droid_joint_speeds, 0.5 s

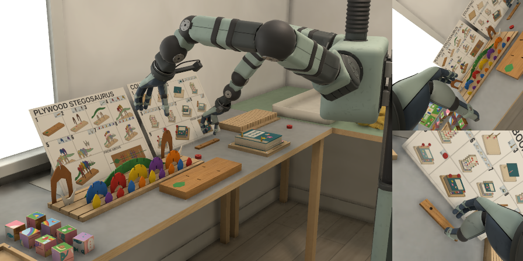R joints 106 7 -4 76 2 7 7, 628 -297 57, 0 0 -100, 97 -25 -1, 33, tips 12 17 104, 20 62 105, 5 62 105, -8 34 55. L joints 148 61 37 92 50 -22 -79, 531 372 325, 0 0 -100, -91 41 1, 81, tips 13 10 103, 18 -89 104, 3 -89 105, -11 -90 102. Torso joints 748. Base. Camera -111 1612 694, 37 -88 -30, -92 -39 0

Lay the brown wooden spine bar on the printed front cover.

[-0.05, 0.00, 0.00, -0.04, 0.00, 0.01, 0.00, 0.59, 0.000, 0.000, 0.000, 0.000, 0.000, 0.000, 0.000, 0.000, 0.000, 0.000, 0.000, 0.000, 0.00, 0.00, 0.00, 0.00, 0.00, 0.00, 0.00, 0.00, 0.000, 0.000, 0.000, 0.000, 0.000, 0.000, 0.000, 0.000, 0.000, 0.000, 0.000, 0.000, 0.000, 0.000, 0.000, 0.000]
